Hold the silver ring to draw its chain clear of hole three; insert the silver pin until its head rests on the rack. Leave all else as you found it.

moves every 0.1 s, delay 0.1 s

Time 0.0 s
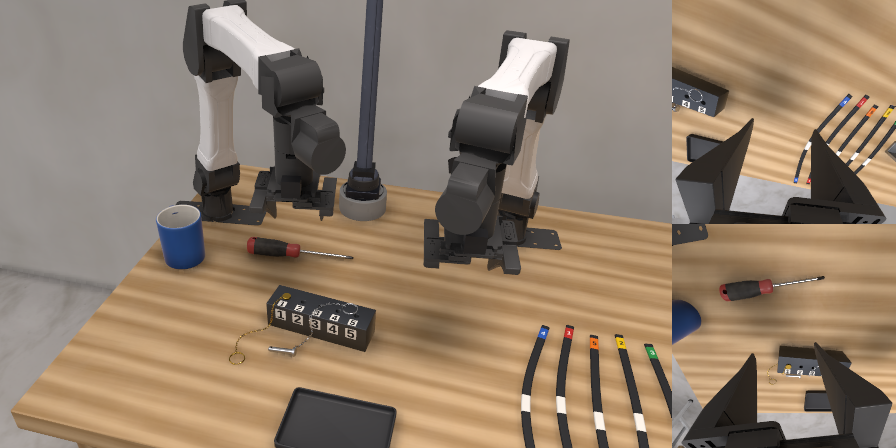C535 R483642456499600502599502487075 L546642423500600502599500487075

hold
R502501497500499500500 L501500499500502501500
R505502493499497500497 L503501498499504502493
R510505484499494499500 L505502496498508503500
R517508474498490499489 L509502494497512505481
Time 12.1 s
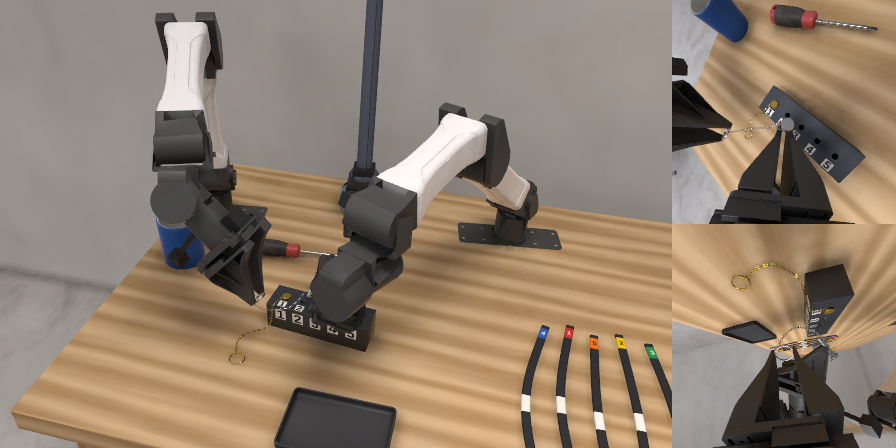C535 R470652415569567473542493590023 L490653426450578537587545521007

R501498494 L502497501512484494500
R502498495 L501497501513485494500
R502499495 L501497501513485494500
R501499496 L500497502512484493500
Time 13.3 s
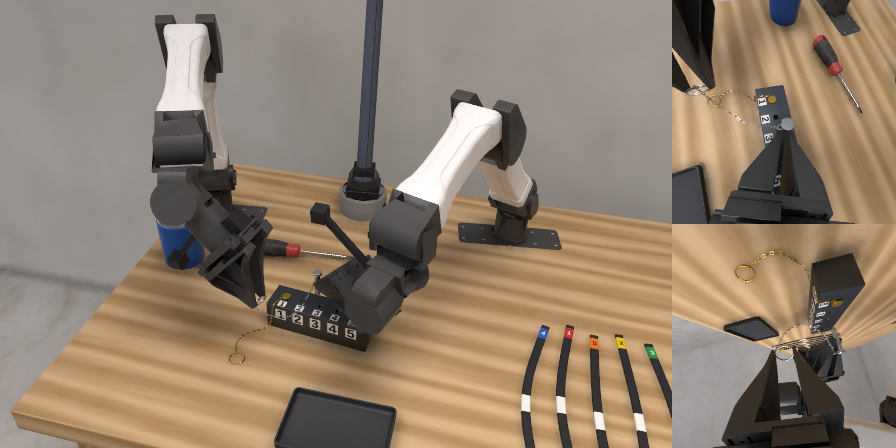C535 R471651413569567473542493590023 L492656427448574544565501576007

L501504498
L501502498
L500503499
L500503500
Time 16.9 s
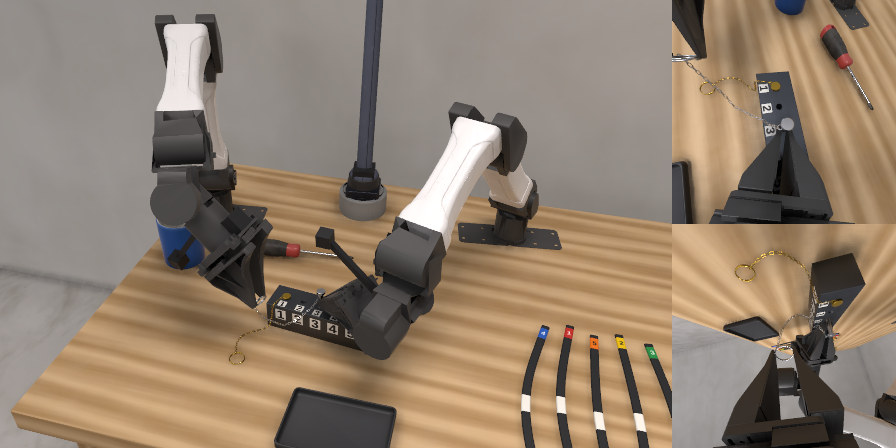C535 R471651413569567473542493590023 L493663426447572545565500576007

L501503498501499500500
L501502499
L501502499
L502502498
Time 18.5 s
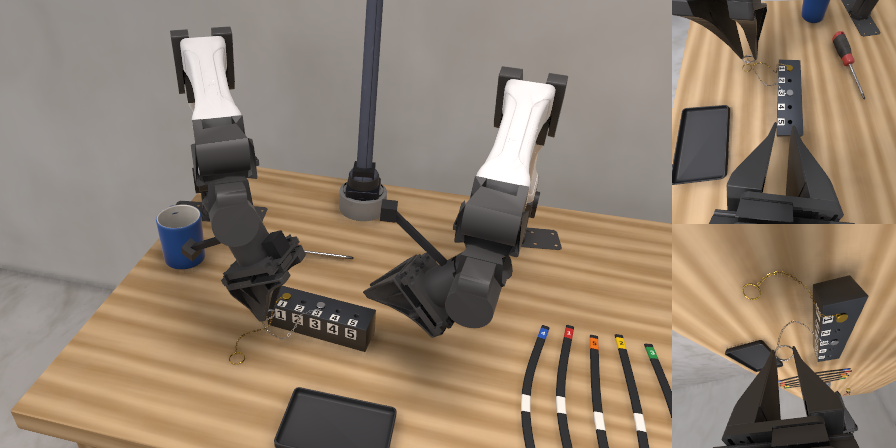C535 R474659412535593488544496590023 L512647415435572525546511588020

R505519501507500517500
R504525500506499514500
R503529500506499512500
R503531500505500509500
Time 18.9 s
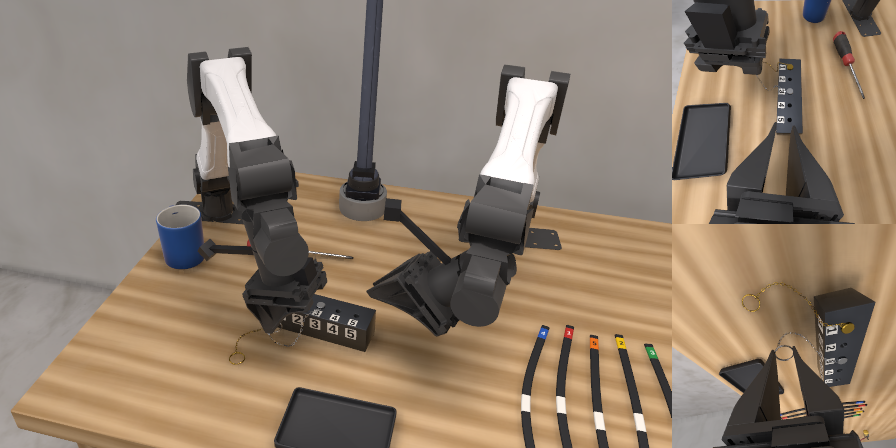C535 R475668412515599496544497590023 L512647415435572525546511588020

R502528500503500506500
R501522500
R500517500501500502500
R499512501
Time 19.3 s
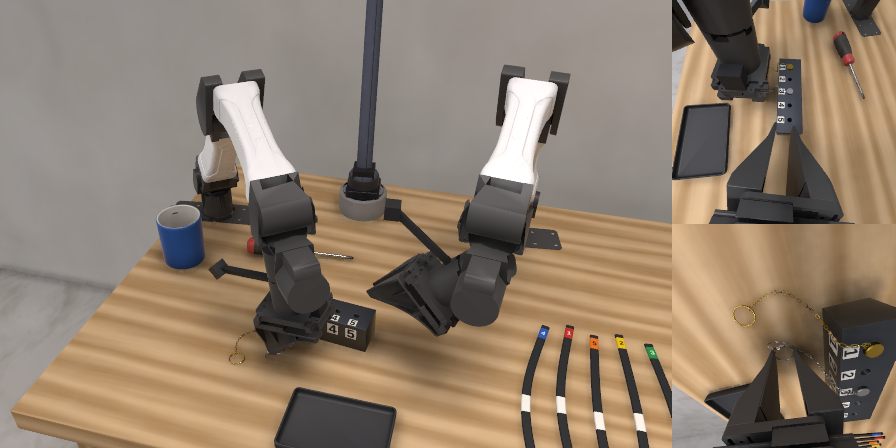C535 R476676412510599498544497590023 L512647415435572525546511588020

R499509502
hold
hold
hold
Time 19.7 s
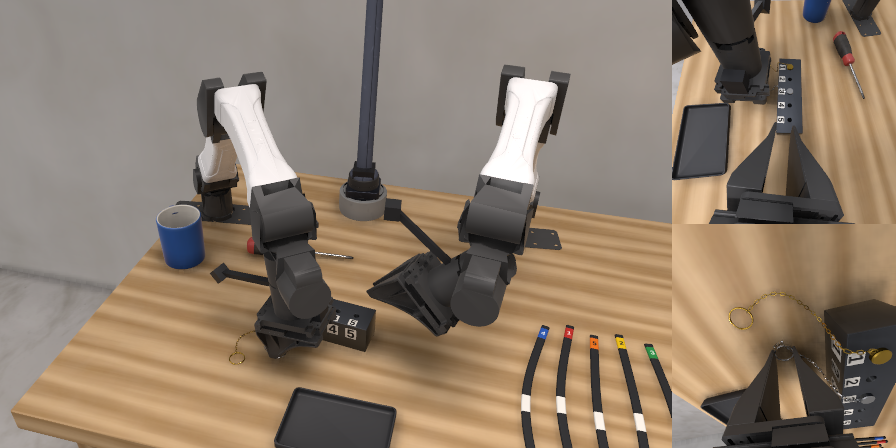C535 R476676412510599498544497590023 L512647415435572525546511588020

hold
hold
hold
hold
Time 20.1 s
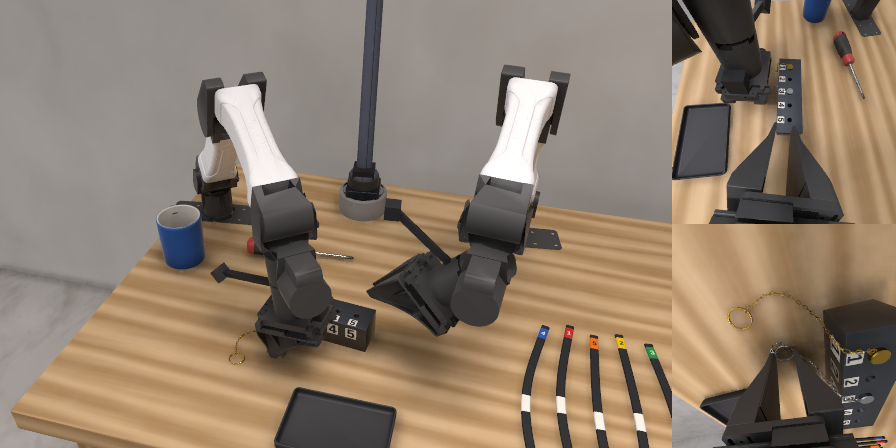C535 R476676412510599499544497590023 L512647415435572525546511588020

hold
hold
hold
hold
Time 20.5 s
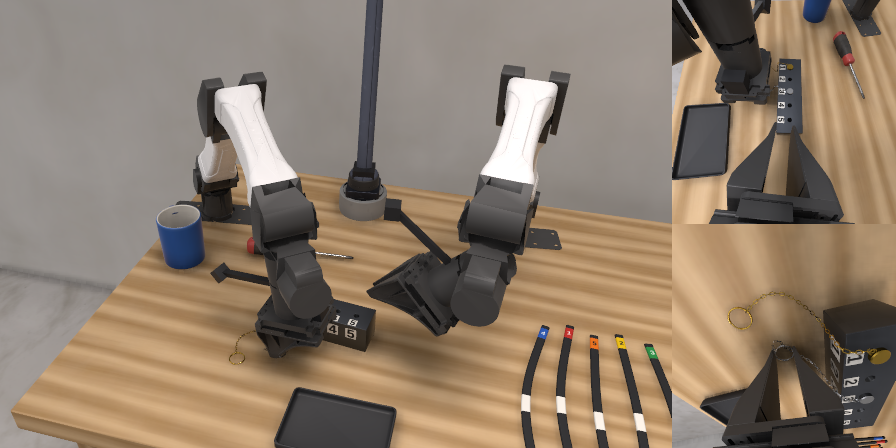C535 R476676413510599499544497590023 L512647415435572525546511588020

hold
hold
hold
hold
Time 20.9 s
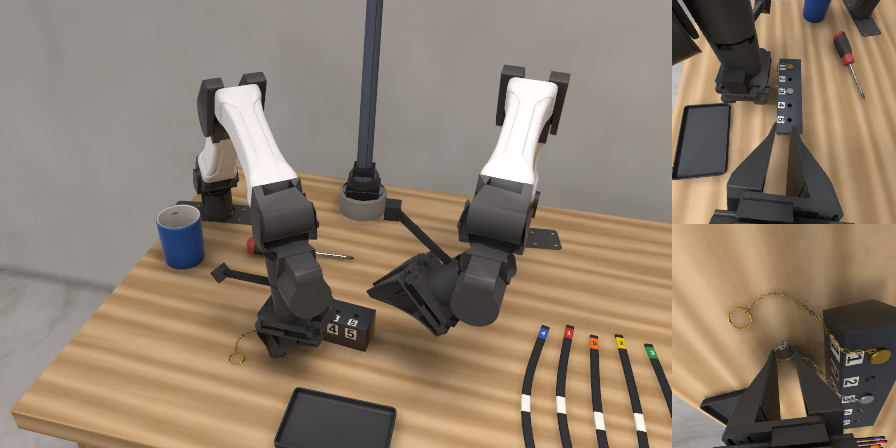C535 R476676413510599499544497590023 L512647415435572525546511588020

hold
hold
hold
hold
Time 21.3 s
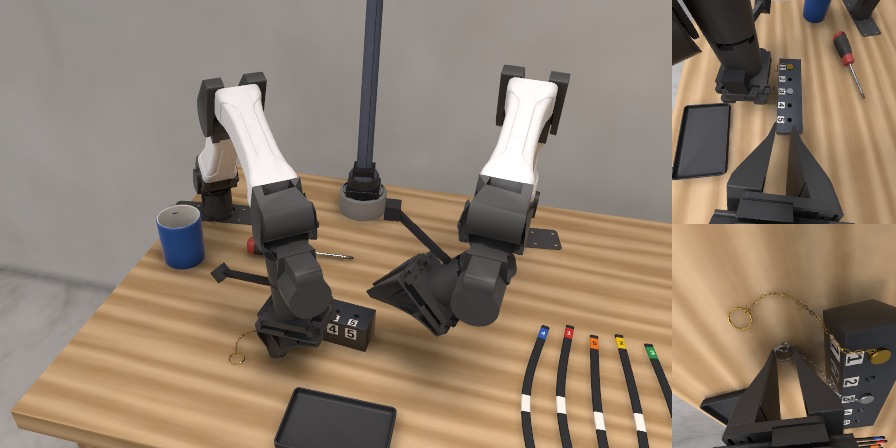C535 R476676413510599499544497590023 L512647415435572525546511588020

hold
hold
hold
hold
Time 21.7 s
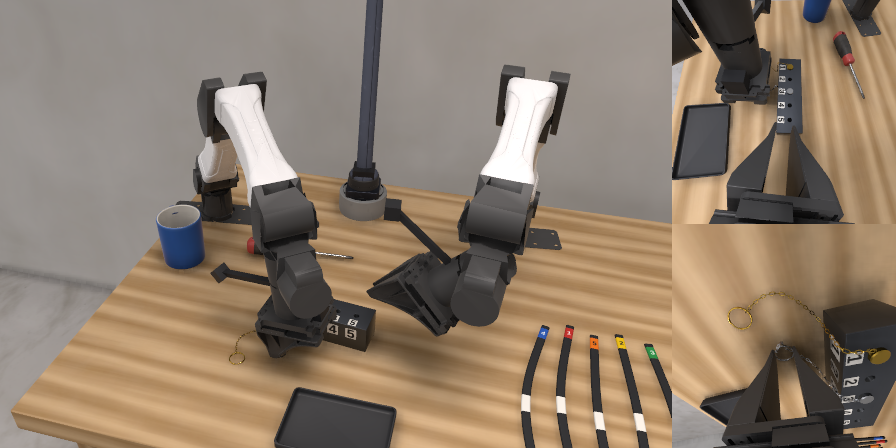C535 R476676413510599499544497590023 L512647415435572525546511588020

hold
hold
hold
hold
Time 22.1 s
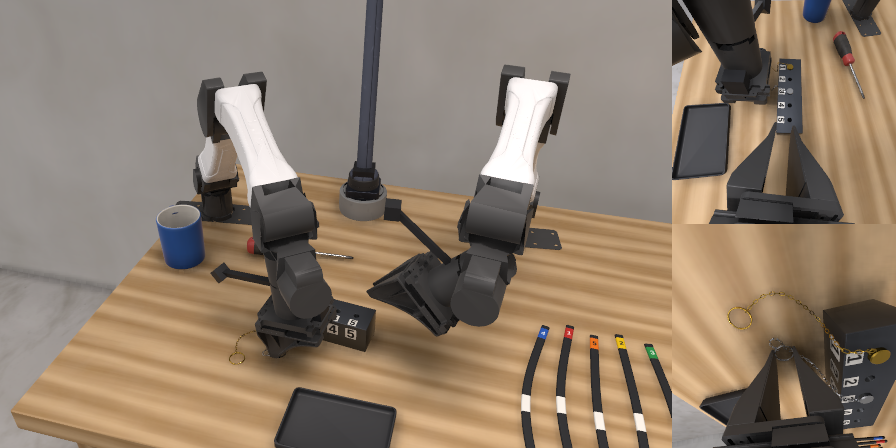C535 R476676413510599499544497590023 L512647415435572525546511588020

hold
hold
hold
hold
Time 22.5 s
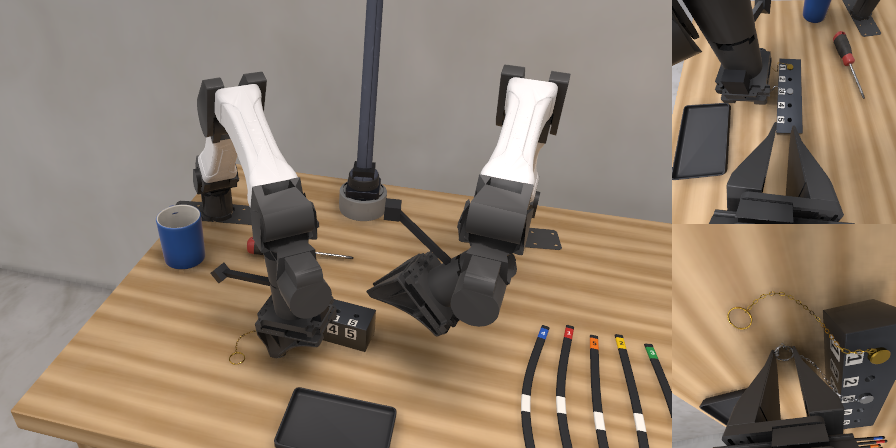C535 R476676413510599499544497590023 L512647415435572525546511588020

hold
hold
hold
hold
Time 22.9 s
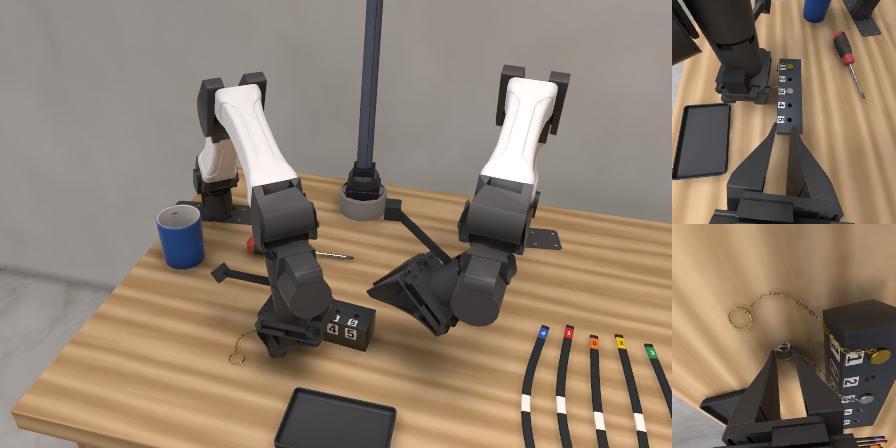C535 R476676413510599499544497590023 L512647415435572525546511588020

hold
hold
hold
hold
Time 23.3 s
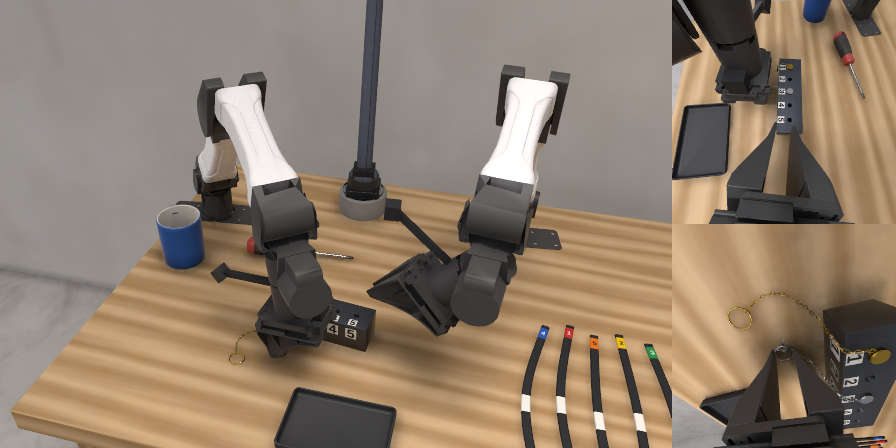C535 R476676413510599499544497590023 L512647415435572525546511588020

hold
hold
hold
hold
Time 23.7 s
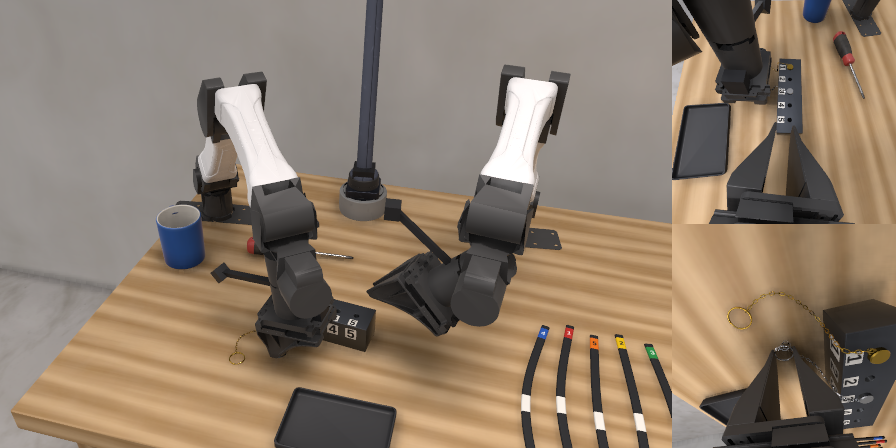C535 R476676413510599499544497590023 L512647415435572525546511588020

hold
hold
hold
hold
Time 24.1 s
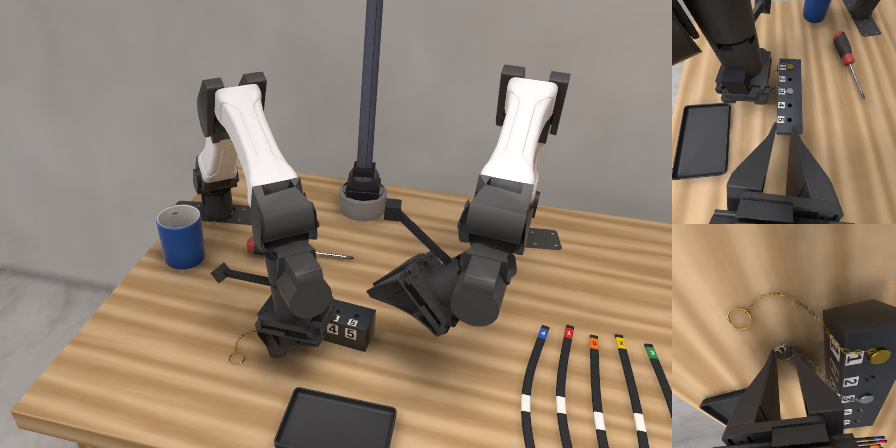C535 R476676413510599499544497590023 L512647415435572525546511588020

hold
hold
hold
hold
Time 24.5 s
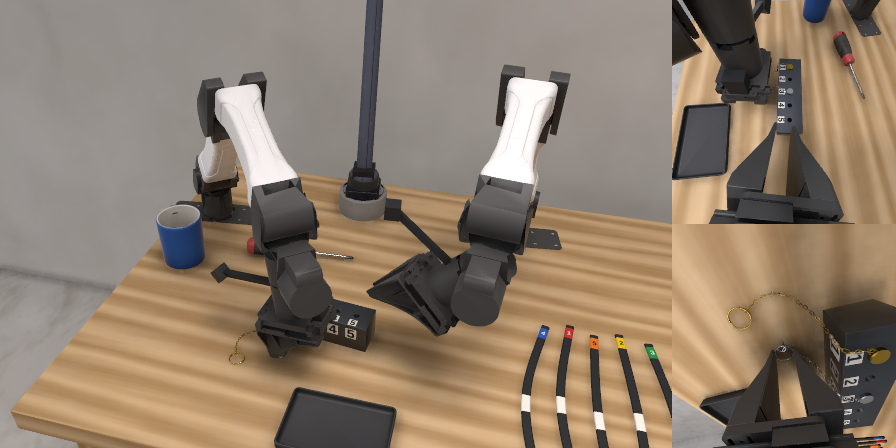C535 R476676413510599499544497590023 L512647415435572525546511588020

hold
hold
hold
R499508500500500501513
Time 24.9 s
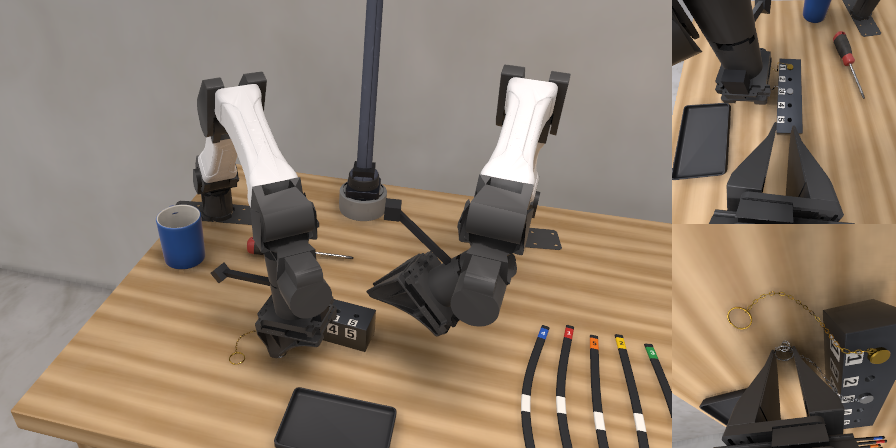C535 R476676413510599499544497590023 L512647415435572525546511588020

hold
hold
R498503500500500501500
R498496500498500500500
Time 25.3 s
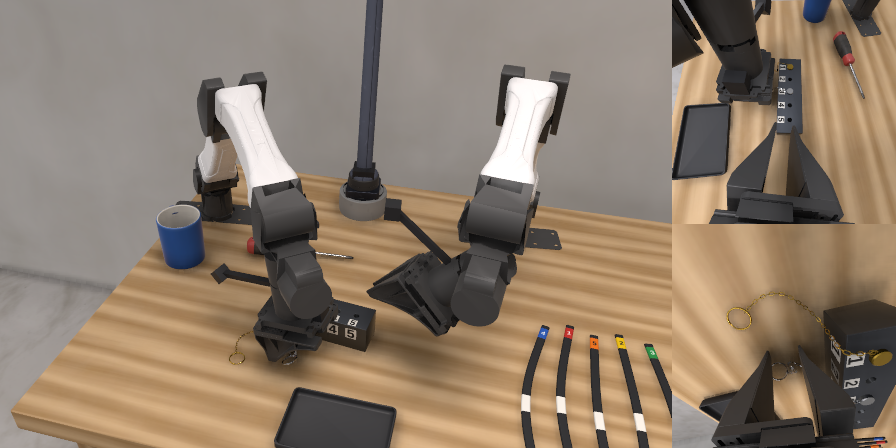C535 R476676413510599498544497590036 L512647415435572525546511588020

R498484499496500499500
R501468498493500498500
R497459498491501497500
R489456500490503496500
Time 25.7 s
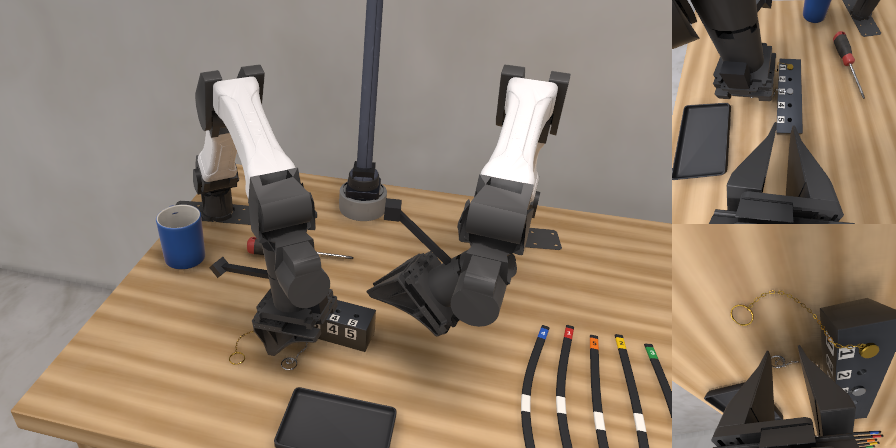C535 R476669412512599493544501590036 L512647415435572525546511588020

R482461505491504497500
R474467510493506498500
R470471513494507498500
R469472513495508498500
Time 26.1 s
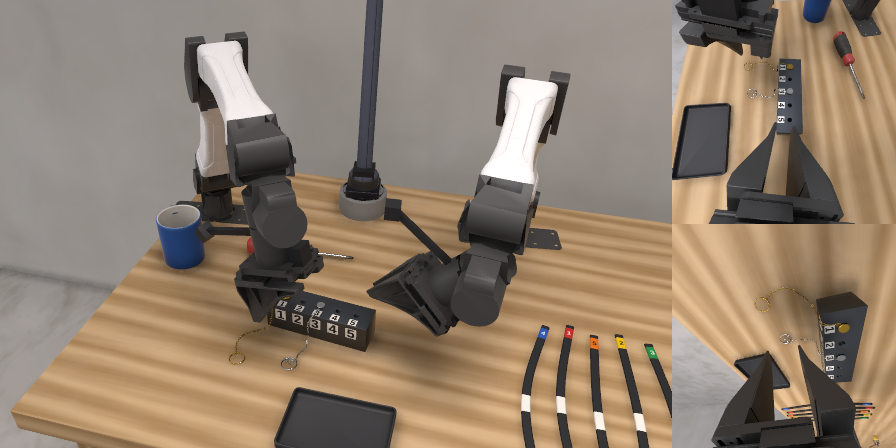C535 R466654415516597480551509586036 L512647415435572525546511588020

R473474511495507499500
R478479509496505499500
R486487508498503499500
R493494504
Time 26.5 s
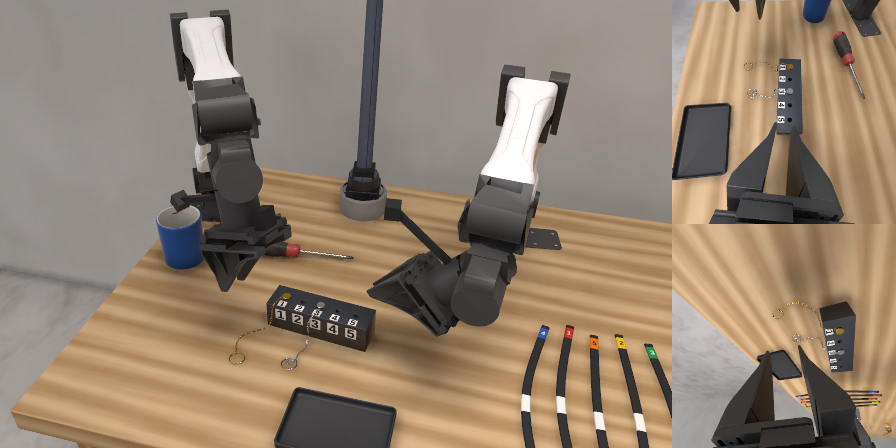C535 R458645418516595474557513581036 L512647415435572525546511588020

R497498502500501500500
hold
hold
hold
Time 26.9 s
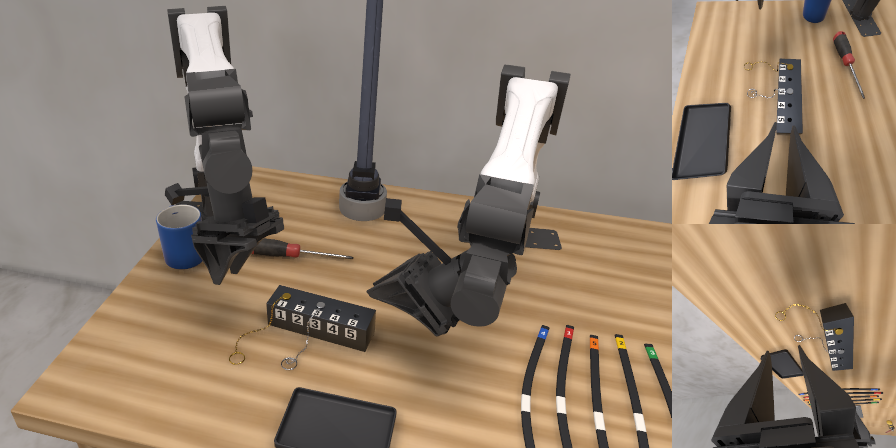C535 R457645419516595473558513581036 L512647415435572525546511588020

hold
hold
hold
hold
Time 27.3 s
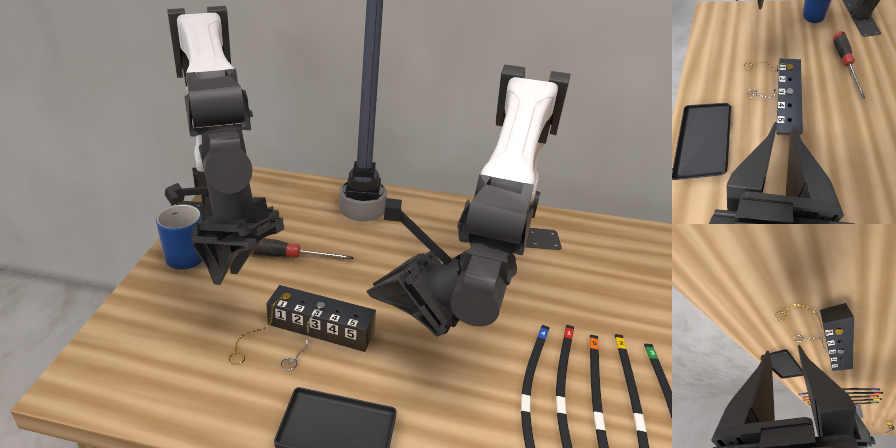C535 R457645419516595473558513581036 L512647415435572525546511588020

hold
hold
hold
hold
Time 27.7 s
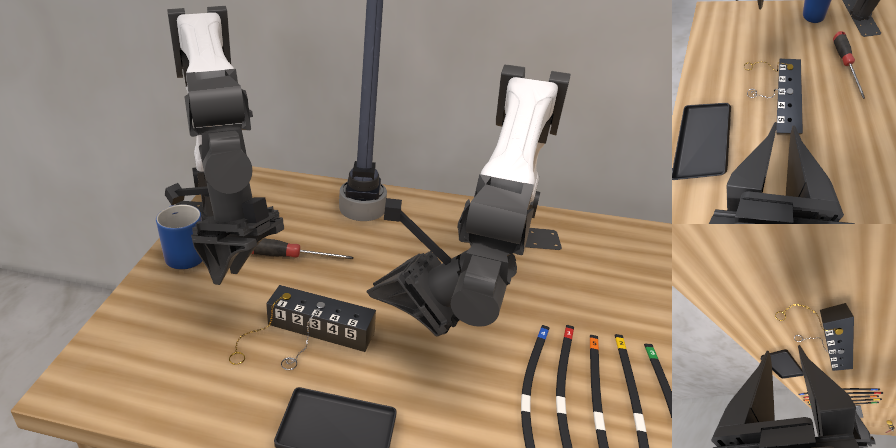C535 R457645419516595473558513581036 L512647415435572525546511588020

done
